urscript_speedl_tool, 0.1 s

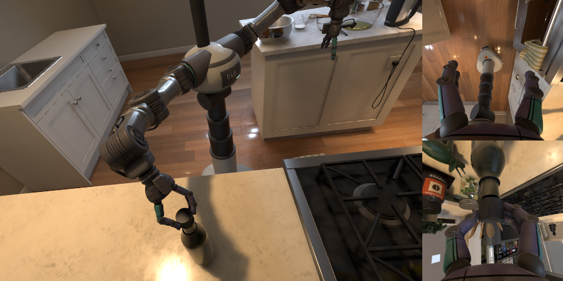R -105 382 186, 49 77 -41, 65 0 76, 25, tips 0 -20 96, 8 17 97, -8 16 96. L 387 379 791, 0 100 0, -6 0 -100, 83, tips 0 50 96, 8 -49 97, -8 -49 97. Camera 1513, -10 70 71, 99 14 0

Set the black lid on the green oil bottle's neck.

speedl(in_tool([0.027, 0.001, 0.037, 0.00, 0.00, 0.00]), a=5) # right
rq_move(223) # right
set_thumb([0.000, 0.000, 0.000]) # right
set_index([0.000, 0.000, 0.000]) # right
set_middle([0.000, 0.000, 0.000]) # right
speedl(in_tool([0.000, 0.000, 0.000, 0.00, 0.00, 0.00]), a=5) # left
rq_move(0) # left
set_thumb([0.000, 0.000, 0.000]) # left
set_index([0.000, 0.000, 0.000]) # left
set_middle([0.000, 0.000, 0.000]) # left
